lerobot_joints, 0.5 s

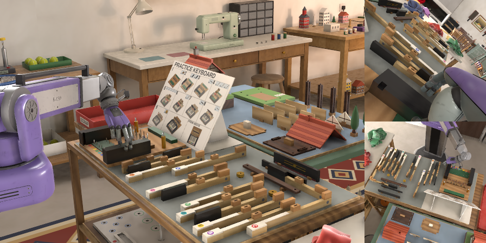R joints -48 82 125 -28 -106 130, 479 338 79, 0 0 -100, 11 -99 0, 49, tips 14 15 122, 24 79 123, 6 80 123, -9 31 76, -18 32 67. Torso joints 687. Base. Camera -64 -1280 714, 41 86 -31, 90 -44 -4
{"j1.pos": -48.1, "j2.pos": 81.8, "j3.pos": 125.2, "j4.pos": -28.1, "j5.pos": -106.2, "j6.pos": 129.6, "grip.pos": 53, "thumb_x.pos": 14.4, "thumb_y.pos": 15.3, "thumb_z.pos": 122.1, "index_x.pos": 23.7, "index_y.pos": 78.9, "index_z.pos": 122.8, "middle_x.pos": 5.9, "middle_y.pos": 79.7, "middle_z.pos": 123.0, "ring_x.pos": -8.6, "ring_y.pos": 31.2, "ring_z.pos": 75.9, "little_x.pos": -17.8, "little_y.pos": 31.6, "little_z.pos": 66.7, "t1.pos": 686.9, "forward.pos": 0.0, "left.pos": 0.0, "turn_left.pos": 0.0}

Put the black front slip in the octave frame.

{"j1.pos": -38.6, "j2.pos": 84.4, "j3.pos": 101.4, "j4.pos": -35.9, "j5.pos": -93.2, "j6.pos": 103.9, "grip.pos": 26, "thumb_x.pos": 15.1, "thumb_y.pos": 28.1, "thumb_z.pos": 122.1, "index_x.pos": 23.7, "index_y.pos": 67.5, "index_z.pos": 122.9, "middle_x.pos": 5.9, "middle_y.pos": 67.6, "middle_z.pos": 123.0, "ring_x.pos": -8.5, "ring_y.pos": 31.7, "ring_z.pos": 77.8, "little_x.pos": -17.8, "little_y.pos": 32.2, "little_z.pos": 70.8, "t1.pos": 686.9, "forward.pos": 0.0, "left.pos": 0.0, "turn_left.pos": 0.0}
